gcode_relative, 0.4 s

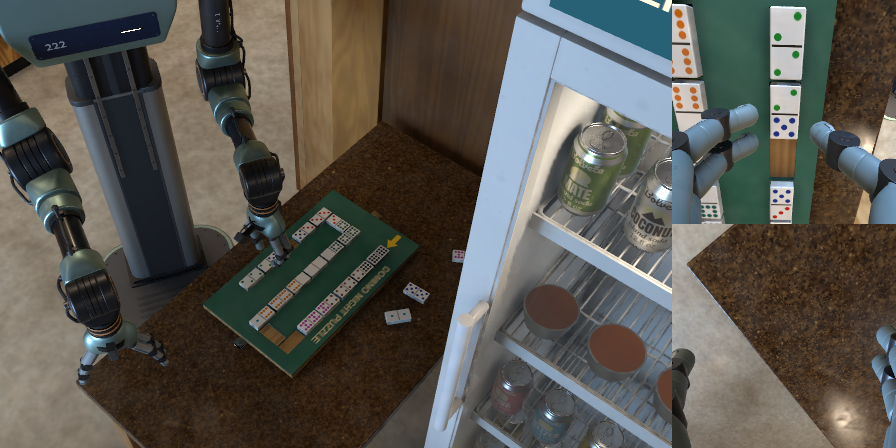R 580 -108 110, 0 0 -100, 0 100 0, 126, tips 0 -75 146, 12 74 147, -12 74 147. L 375 225 61, 0 0 -100, -87 -49 0, 37, tips 0 28 145, 12 -26 146, -12 -26 146. Base. Camera 1368 40 1398, -59 20 -78, 32 95 0

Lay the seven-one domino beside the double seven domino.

T1 G91 G1 X-0.4 Y-1.6 Z0.1
T2 G91 G1 X-0.4 Y-1.0 Z0.9
M100 (base) 4.1 15.2 -3.0
